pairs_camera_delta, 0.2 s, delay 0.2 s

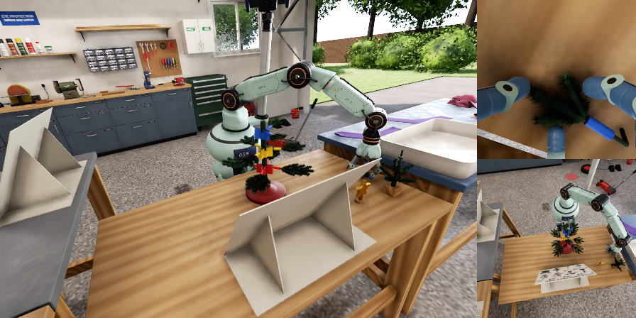R 561 63 965, 7 89 46, -45 -38 81, 54, tips 0 -35 146, 30 17 146, -30 17 146. Base. Camera 537, -8 -90 -43

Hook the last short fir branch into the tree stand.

position x=-5 y=-51 z=-24 grip=-15 thumb thumb_x=+0 thumb_y=+7 thumb_z=-2 index index_x=-10 index_y=-5 index_z=-3 middle middle_x=+10 middle_y=-5 middle_z=-3 | base forward=+0 left=+0 turn_left=+0.0
